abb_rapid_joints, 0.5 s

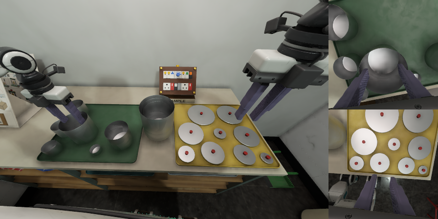R joints 123 50 -97 113 -64 98 -117, 380 -210 268, 0 0 -100, 0 -100 0, 32. L joints 123 77 -124 102 97 -87 23, 412 440 125, 0 0 -100, 0 -100 0, 70. Torso joints 356. Base. Head 6 46. Camera 150 8 506, 69 7 -72, 10 -100 0
T_ROB_R: MoveAbsJ [122.9,50.2,-97.5,112.9,-63.6,98.1,-116.7], vmax, fine, tool0;
T_ROB_R: g_MoveTo 32.0;
T_ROB_L: MoveAbsJ [122.5,76.9,-123.5,102.3,96.6,-86.9,23.3], vmax, fine, tool0;
T_ROB_L: g_MoveTo 70.5;
Set_torso [356.2];
Set_base [0.0,0.0,0.0];
Set_head [5.6,46.0];

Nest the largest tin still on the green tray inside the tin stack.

T_ROB_L: MoveAbsJ [121.8,77.0,-123.7,102.4,96.2,-86.1,23.4], vmax, fine, tool0;
T_ROB_L: g_MoveTo 87.5;
Set_base [0.0,-0.1,0.0];
Set_head [5.7,46.0];
